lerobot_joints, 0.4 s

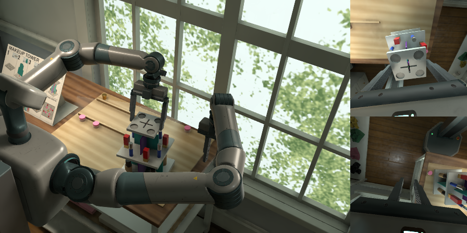R joints 129 70 -118 105 -73 100 33, 492 -482 278, -10 -1 -100, 0 100 -1, 36. L joints 108 -6 -91 71 121 -94 87, 521 -171 302, -23 -3 -97, 15 -99 0, 120. Torso joints 645. Base. Camera -517 -853 1372, 68 36 -64, 50 -86 5
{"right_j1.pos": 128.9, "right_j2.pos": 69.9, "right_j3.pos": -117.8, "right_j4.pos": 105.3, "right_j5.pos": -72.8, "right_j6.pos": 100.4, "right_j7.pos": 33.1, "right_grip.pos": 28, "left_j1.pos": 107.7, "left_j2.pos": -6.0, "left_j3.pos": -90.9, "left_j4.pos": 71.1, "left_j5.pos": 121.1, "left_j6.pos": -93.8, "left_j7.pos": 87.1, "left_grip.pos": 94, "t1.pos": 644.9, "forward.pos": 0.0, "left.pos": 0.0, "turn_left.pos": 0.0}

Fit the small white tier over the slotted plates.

{"right_j1.pos": 128.9, "right_j2.pos": 69.9, "right_j3.pos": -117.7, "right_j4.pos": 105.3, "right_j5.pos": -72.8, "right_j6.pos": 100.4, "right_j7.pos": 33.1, "right_grip.pos": 28, "left_j1.pos": 107.1, "left_j2.pos": -6.1, "left_j3.pos": -91.2, "left_j4.pos": 71.1, "left_j5.pos": 120.6, "left_j6.pos": -93.4, "left_j7.pos": 87.0, "left_grip.pos": 89, "t1.pos": 644.9, "forward.pos": 0.0, "left.pos": 0.0, "turn_left.pos": 0.0}
